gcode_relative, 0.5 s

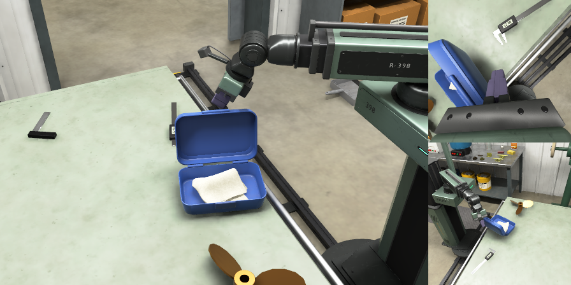R 480 -263 170, 34 -28 -90, -64 -77 0, 0. Camera 925 709 890, -31 -71 -63, -91 40 0

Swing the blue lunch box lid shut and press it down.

G91 G1 X11.3 Y37.3 Z0.1 A0.0 B0.0 C0.0 S0.4
